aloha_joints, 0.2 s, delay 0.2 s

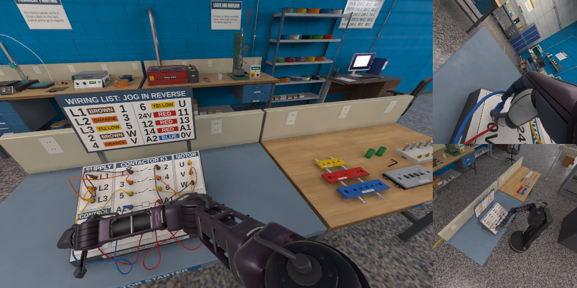R joints 55 11 -74 77 23 -49 25, 586 96 102, 31 -4 -95, 68 70 20, 15, tips 13 20 105, 13 58 106, 5 37 63, -8 34 55, -18 33 50. Torso joints 781. Base. Head -43 35. Camera 116 -62 669, 60 -56 -58, -69 -73 0
[0.965, 0.188, -1.295, 1.349, 0.406, -0.849, 0.433, 0.19, 0.013, 0.020, 0.105, 0.013, 0.058, 0.106, 0.005, 0.037, 0.063, -0.008, 0.034, 0.055, -0.018, 0.033, 0.050, 0.781, 0.000, 0.000, 0.000, -0.755, 0.612]

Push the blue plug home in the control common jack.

[0.957, 0.210, -1.295, 1.414, 0.370, -0.890, 0.466, 0.18, 0.013, 0.019, 0.105, 0.012, 0.058, 0.106, 0.005, 0.037, 0.063, -0.008, 0.033, 0.056, -0.018, 0.033, 0.049, 0.781, 0.000, 0.000, 0.000, -0.752, 0.613]
